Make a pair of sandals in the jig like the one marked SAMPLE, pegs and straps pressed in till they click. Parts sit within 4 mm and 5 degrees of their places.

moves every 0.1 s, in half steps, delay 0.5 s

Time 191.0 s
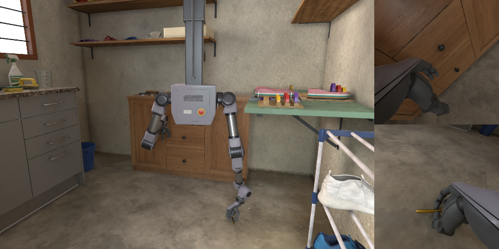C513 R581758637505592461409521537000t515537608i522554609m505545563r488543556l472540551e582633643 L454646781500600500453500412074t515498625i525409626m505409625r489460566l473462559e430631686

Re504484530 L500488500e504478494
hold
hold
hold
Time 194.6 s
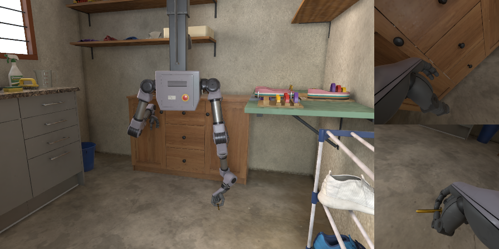C513 R555736646506592462409521536000t515537608i522555609m505545563r488543556l472540551e556611652 L428624789500600500454500411074t515498625i525409626m505409625r489460566l473462559e404609695

R501460504e499460498 L501460502e500460500
R500462500e501462502 L500462500e500460500
R499460498e500460500 L499460498e500460500
R500462500e501460504 L499462498e501460497
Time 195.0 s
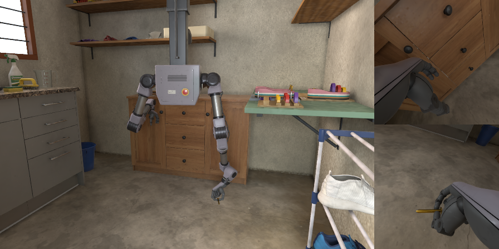C513 R555724646506592461409521536000t515537608i522555609m505545563r488543556l472540551e556598648 L428613789500600500454500411074t515498625i525409626m505409625r489460566l473462559e404597695

R500460500e500460500 L500460500e500460500
R501460502e501460502 L501460502e502460499
R500458500e499458498 L500458500e500460500
R500460500e500460500 L500460500e500460500
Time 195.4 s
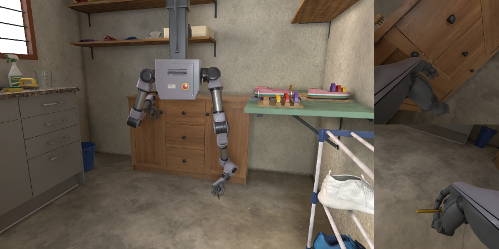C513 R555715646506592462409521536000t515537608i522555609m505545563r488543556l472540551e556590648 L428604789500600500454500411074t515498625i525409626m505409625r489460566l473462559e404588695

R499462498e501460504 L500462500e500460500
R500462500e501462504 L500462500e502460499
R500458500e501458496 L500458500e500460500
R500458500e499458496 L500458500e500458500
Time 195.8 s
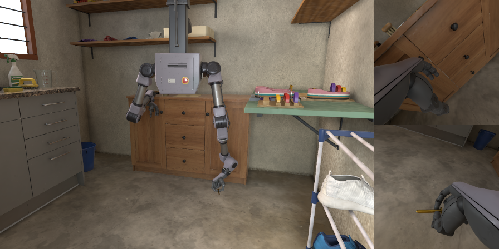C513 R555708646506592462409521536000t515537608i522555609m505545563r488543556l472540551e556583648 L428596789500600500454500411074t515498625i525409626m505409625r489460566l473462559e404581695

R499460498e501460502 L500460500e500458500
R500462500e501460504 L500462500e502460499
R501460502e501460502 L500460500e502460499
R501460502e501460502 L500462500e500460500
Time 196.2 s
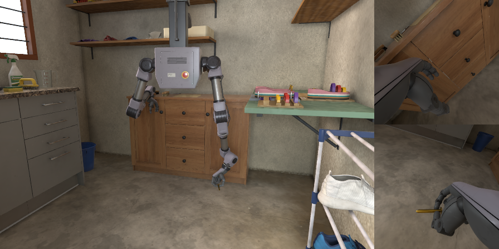C513 R555697646506592462409521536000t515537608i522555609m505545563r488543556l472540551e556572648 L428586789500600500454500411074t515498625i525409626m505409625r489460566l473462559e404570695

R500458500e499458498 L500458500e500458500
R499460498e500460500 L500460500e500460500
R500458500e499458496 L500458500e500460500
R500460500e500460500 L500460500e500460500
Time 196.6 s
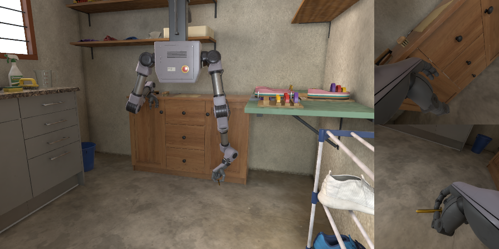C513 R555689646506592462409521536000t515537608i522555609m505545563r488543556l472540551e556563648 L428577789500600500454500411074t515498625i525409626m505409625r489460566l473462559e404562695

R500462500e501462504 L500462500e500460500
R500460500e501460502 L500460500e500460500
R500458500e500458500 L500458500e500458500
R500460500e501460502 L500460500e500460500
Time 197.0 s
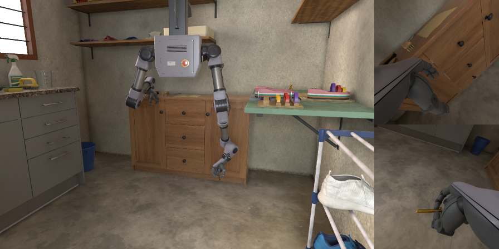C513 R555680646506592462409521536000t515537608i522555609m505545563r488543556l472540551e556554648 L428568789500600500454500411074t515498625i525409626m505409625r489460566l473462559e404553695

R500462500e501460504 L500462500e500460500
R500458500e500460500 L500458500e500460500
R500456500e499458498 L500458500e500458500
R500460500e501460502 L500460500e500460500
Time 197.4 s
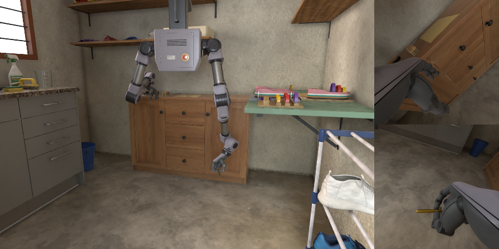C513 R555672646506592462409521536000t515537608i522555609m505545563r488543556l472540551e556547648 L428560789500600500454500411074t515498625i525409626m505409625r489460566l473462559e404546695

R500460500e501460502 L500460500e500460500
R500458500e499460498 L500458500e500460500
R500458500e500458500 L500458500e500458500
R500462500e500462506 L500462500e500460500
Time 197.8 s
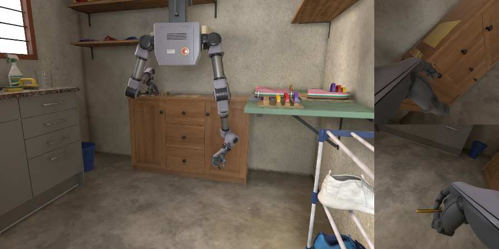C513 R555662646505592462409521536000t515537608i522555609m505545563r488543556l472540551e556536648 L428550789500600500454500411074t515498625i525409626m505409625r489460566l473462559e404534695

R500464500e501462515 L500464500e501460497
R500472500e504468530 L500472500e504462494
R500476500e503474522 L500476500e503470497
R501484502e500484506 L500484500e501482497
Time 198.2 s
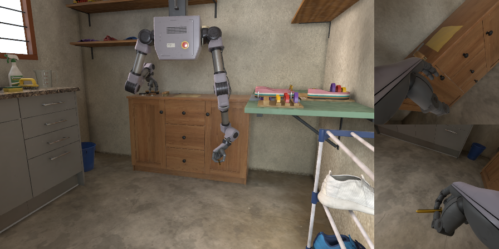C513 R555654646506592461409521536000t515537608i522555609m505545563r488543556l472540551e556529648 L428542789500600500454500411074t515498625i525409626m505409625r489460566l473462559e404528695

R500490500e499492498 L500492500e500492500
R499496498e499496496
hold
L500498500
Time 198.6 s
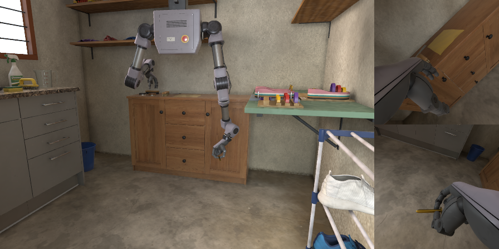C513 R555646646506592462409521536000t515537608i522555609m505545563r488543556l472540551e556521651 L428535789500600500454500411074t515498625i525409626m505409625r489460566l473462559e404519695

hold
hold
R500498500 L500496500
R500488500e499488498 L500488500e500488500
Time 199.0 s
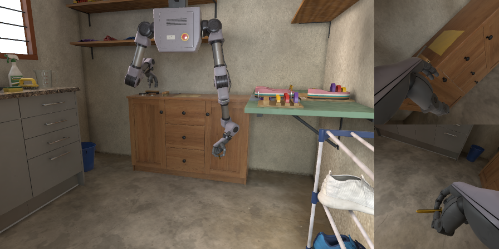C513 R555645646506592462409521536000t515537608i522555609m505545563r488543556l472540551e556519652 L428534789500600500454500411074t515498625i525409626m505409625r489460566l473462559e405516694

R500474500e501474502 L500474500e500474500
R500460500e500460494 L500460500e500462500
R501450502e498452475 L500450500e497458503
R500450500e499454477 L500452500e497458503
R501454497e500456487 L500454500e499458503
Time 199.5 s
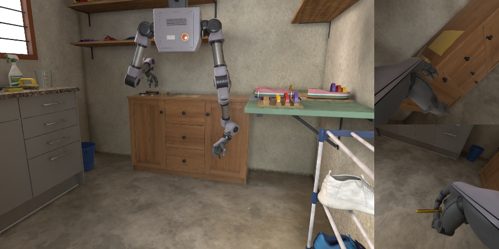C513 R555645646506592462409521536000t515537608i522555609m505545563r488543556l472540551e556519652 L428533789500600500454500411074t515498625i525409626m505409625r489460566l473462559e405516695

R501460502e500460500 L500460500e500460500
R501460502e501460502 L500460500e500458500
R500460500e499460504 L500462500e500458500
R499460498e500460500 L500460500e500460500
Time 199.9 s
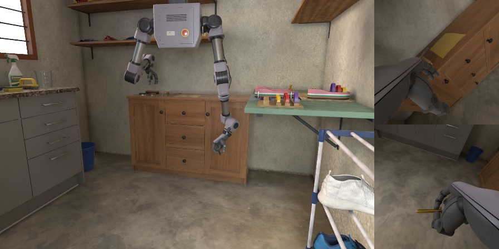C513 R555635646506592462409521536000t515537608i522555609m505545563r488543556l472540551e556508648 L428524789500600500454500411074t515498625i525409626m505409625r489460566l473462559e404507695

R500460500e499460504 L500460500e500460500
R500472500e503468533 L500472500e504462494
Re504484530 L500490500
hold
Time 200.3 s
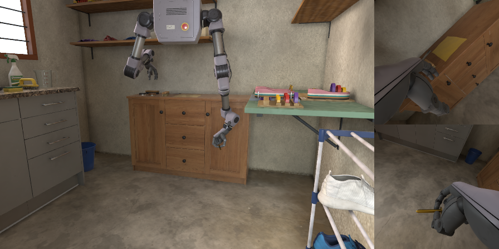C513 R555627646506592462409521536000t515537608i522555609m505545563r488543556l472540551e556501648 L428516789500600500454500411074t515498625i525409626m505409625r489460566l473462559e404500695

R499500498
hold
hold
R507498527506500500500
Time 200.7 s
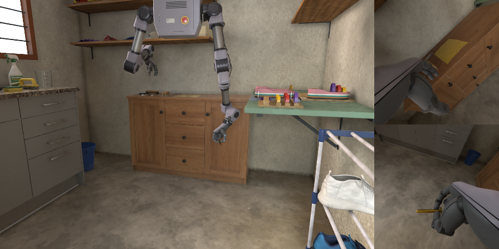C513 R555619646506592462409521536000t515537608i522555609m505545563r488543556l472540551e556493651 L428508789500600500453500411074t515498625i525409626m505409625r489460566l473462559e404491695

R514496554513502500500
R521494575517502501500
R521492582519500500500
R517490583520500502500
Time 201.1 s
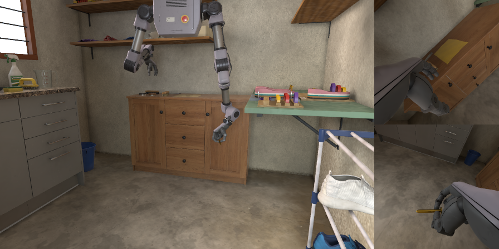C513 R555619646506592462409521536000t515537608i522555609m505545563r488543556l472540551e556493652 L428508789500600500454500411074t515498625i525409626m505409625r489460566l473462559e405491694

R516488581520502502500
R516484581522502501500
R517482583522500501500
R515478582520500502500
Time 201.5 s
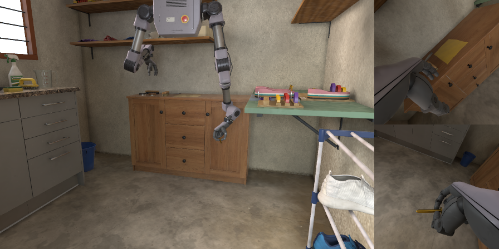C513 R558619657505595469410518539000t515537608i522555609m505545563r488543556l472540551e558493652 L428508789500600500454500411074t515498625i525409626m505409625r489460566l473462559e405491694

R513476582520500502500
R513474578520498502500
R513470576520498504500
R509466577522498503500
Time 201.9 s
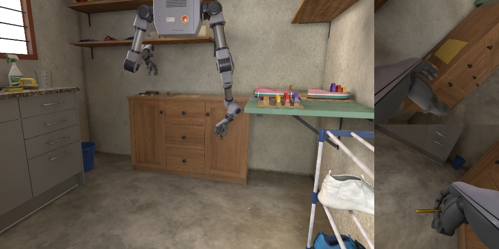C513 R562616675504599484410511542000t515537608i522555609m505545563r488543556l472540551e561492653 L428508789500600500454500411074t515498625i525409626m505409625r489460566l473462559e405491694

R509464577522498501500
R508462575520498502500
R506460574520498504500
R506456574522496503500
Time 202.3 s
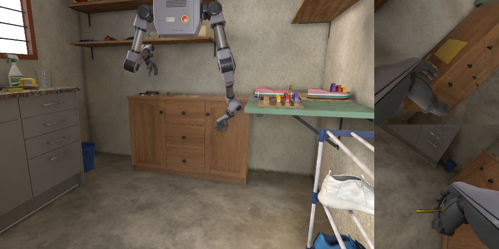C513 R565611694503600499409503542000t515537608i522555609m505545563r488543556l472540551e564492654 L428508789500600500454500411074t515498625i525409626m505409625r489460566l473462559e405491694

R503454573522496503500
R501452567520496504500
R501448567520496504500
R498448564520496504500
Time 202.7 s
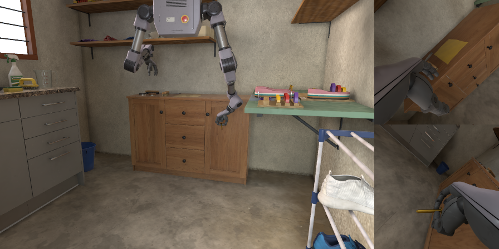C513 R567603711501599514409495540000t515537608i522555609m505545563r488543556l472540551e567492655 L428508789500600500454500411074t515498625i525409626m505409625r489460566l473462559e405491695

R497446562520494504500
R497444560520494504500
R494440559520494504500
R491438556520494504500
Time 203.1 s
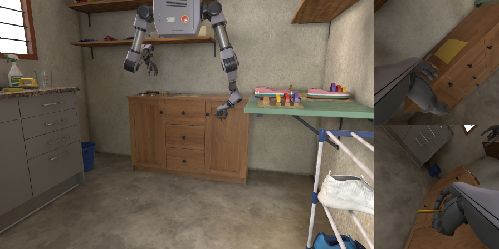C513 R567591730498595532408486535000t515537608i522555609m505545563r488543556l472540551e570491656 L428508789500600500454500411074t515498625i525409626m505409625r489460566l473462559e405491695

R491436554520494504500
R490432552523492505500
R489432548523492505500
R485432545520492504500
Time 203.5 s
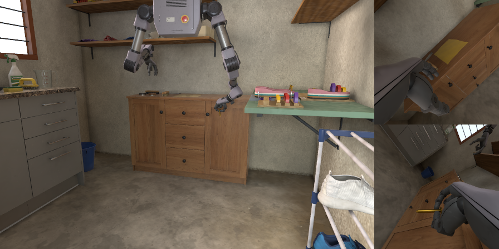C513 R567580742494590544407479530000t515537608i522555609m505545563r488543556l472540551e572490657 L428508789500600500454500411074t515498625i525409626m505409625r489460566l473462559e405491695

R483428544520490504500
R482426540520490504500
R482426535520490504500
R479424532521490506500
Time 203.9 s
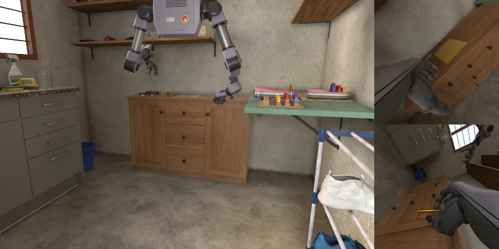C513 R564565755489581557406473521000t515537608i522555609m505545563r488543556l472540551e575489658 L428508789500600500454500411074t515498625i525409626m505409625r489460566l473462559e405491695

R478424528521490506500
R475424525522488503500
R473422522522488503500
R474422517520488504500
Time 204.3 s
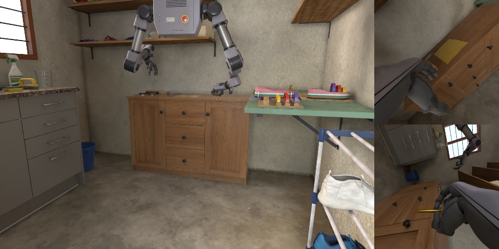C513 R561549765483572568406468510000t515537608i522555609m505545563r488543556l472540551e578488660 L428508789500600500454500411074t515498625i525409626m505409625r489460566l473462559e405491695

R475424513518488504500
R476436510516488505500
R479448507514490504500
R489472504
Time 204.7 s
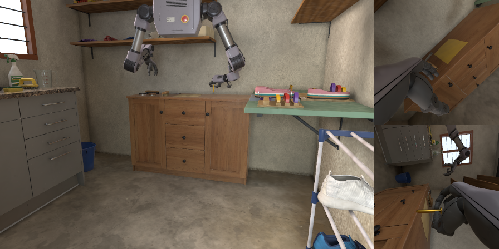C513 R555532771475559576406465497000t515537608i522555609m505545563r488543556l472540551e581487661 L428508789500600500454500411074t515498625i525409626m505409625r489460566l473462559e405491695

R496492501503498501500
hold
hold
B500499499
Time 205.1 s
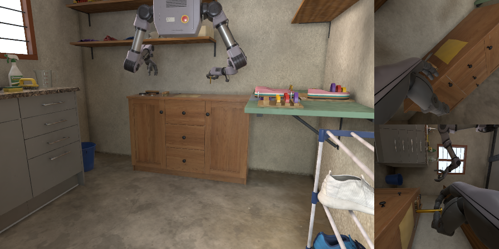C513 R549515775466547581408463483000t515537608i522555609m505545563r488543556l472540551e584486662 L428508789500600500454500411074t515498625i525409626m505409625r489460566l473462559e405491695

B497495492
B491486480
B484476466
B477467453
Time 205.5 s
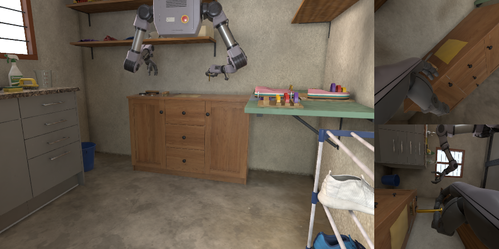C513 R548511775464544582409463480000t515537608i522555609m505545563r488543556l472540551e585486663 L428508789500600500454500411074t515498625i525409626m505409625r489460566l473462559e405491695

B472460442
B468454433
B465451428
B465451428
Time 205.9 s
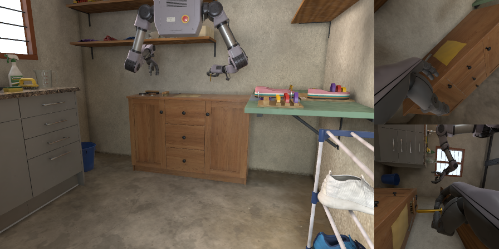C513 R552511772466544583409463482000t515537608i522555609m505545563r488543556l472540551e587486658 L433507789500600500451500413074t515498625i525409626m505409625r489460566l473462559e408491695

B467453431
B469456435
B472461442
B477467451
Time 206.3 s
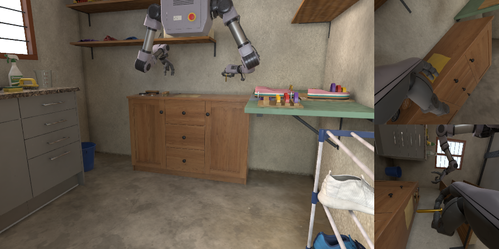C513 R584511745480544587407463498000t515537608i522554609m505545563r488543556l472540551e598486627 L469508782500600500437500422074t515498625i525409626m505409625r489460566l473462559e428491694

B483475464
B490485479
B496495492
hold
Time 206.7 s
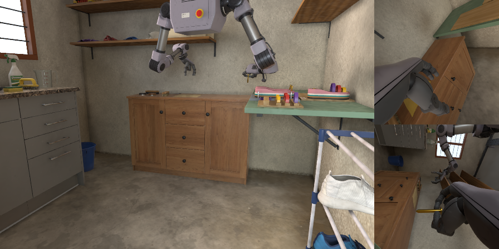C513 R619511700502544590409463520000t515537608i522554609m505545563r488543556l472540551e605486578 L516508763500600500421500439074t515498625i525409626m505409625r489460566l473462559e457491686

hold
hold
hold
hold
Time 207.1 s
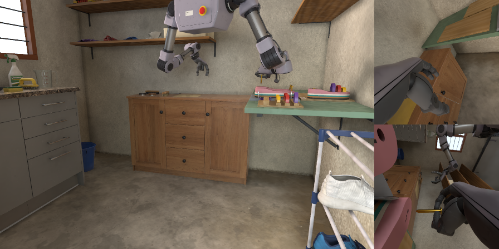C513 R629512679510544589411463528000t515537608i522554609m505545563r488543556l472540551e604486564 L533508751500600500415500447074t515498625i525409626m505409625r489460566l473462559e465491682

hold
R499510504 L511502482498506494500
R496518508 L522506459497512486500
R496514506 L531510441497518480500
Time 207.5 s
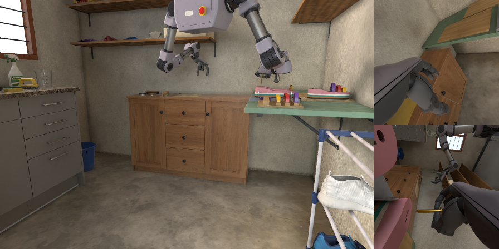C513 R629512680510544589411463528000t515537608i522554609m505545563r488543556l472540551e604486564 L532508752500600500415500447074t515498625i525409626m505409625r489460566l473462559e464491683

L539510432497522478500
L543510427496524476500
L541508434494522477500
R500500500 L530508446496518482500
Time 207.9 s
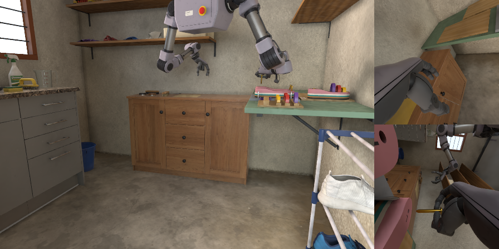C513 R629513681510544589411463528000t515537608i522554609m505545563r488543556l472540551e603487566 L534508749503600499414503450074t515498625i525409626m505409625r489460566l473462559e464491679

L521506461497512486500
L512504479497506492500
hold
hold
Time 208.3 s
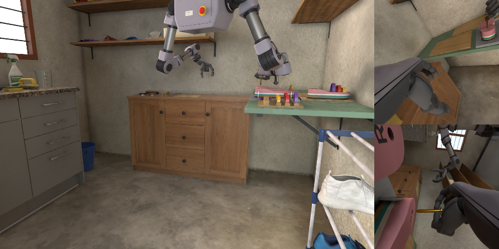C513 R628514681510544589411463528000t515537608i522554609m505545563r488543556l472540551e602487566 L543510734519598495408516464074t515498625i525409626m505409625r489460566l473462559e464493668

hold
R500506500497498499500
R502512499493496498500
R502516499
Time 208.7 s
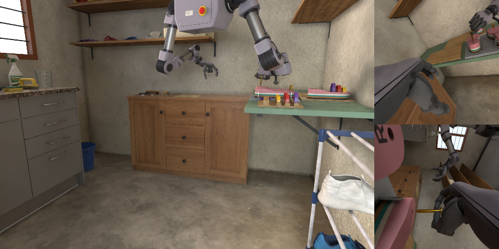C513 R628514681510544589411463528000t515537608i522554609m505545563r488543556l472540551e602487566 L547511727527596492407523471074t515498625i525409626m505409625r489460566l473462559e465493664

R500516500
R500518500
R500518500
R500510500
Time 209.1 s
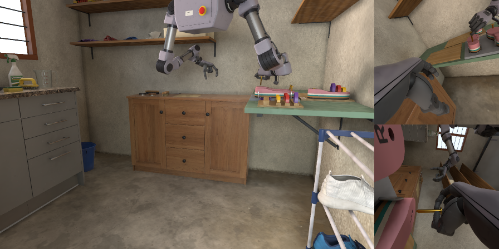C513 R628515681509546588411464528000t515537608i522554609m505545563r488543556l472540551e602488567 L548511727527596492407523471074t515498625i525409626m505409625r489460566l473462559e465493664

hold
hold
Rt502503499l500501500
Rt501501500i500499500l500501500
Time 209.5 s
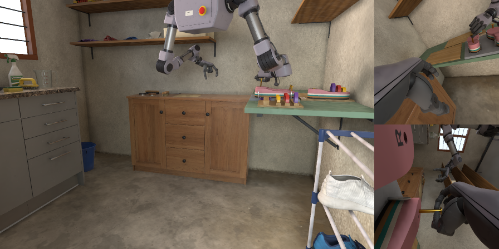C513 R628519681509547588411465528000t515537608i522554609m505545563r488543556l472540551e602488568 L547511727527596492407523471074t515498625i525409626m505409625r489460566l473462559e465493664

Rt500499500i500501500l500499500
Rl500499500
Rt500499499i500501499
Ri500501500
